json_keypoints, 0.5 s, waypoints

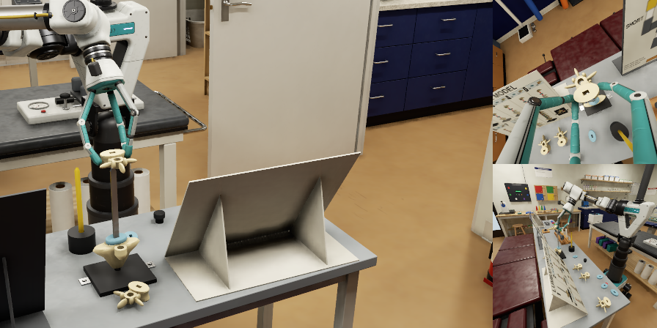R 586 -270 288, 55 -5 -83, -77 -42 -49, 35, tips 0 -6 199, 51 30 201, -6 4 200. Base. Camera 1762 -908 849, -71 58 -40, 62 78 4
{"arm": {"points": [519.3, -264.3, 387.9, 606.5, -258.2, 301.3, 564.5, -281.3, 274.7], "thumb": [0.0, -5.5, 198.9], "index": [50.7, 29.9, 200.6], "middle": [-5.6, 4.0, 200.5]}, "base": [0.0, 0.0, 0.000]}

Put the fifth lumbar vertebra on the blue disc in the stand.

{"arm": {"points": [520.0, -264.0, 280.2, 601.6, -261.1, 190.0, 571.1, -277.9, 170.7], "thumb": [0.0, -1.9, 197.8], "index": [43.2, 25.0, 200.2], "middle": [-3.0, 3.1, 199.6]}}
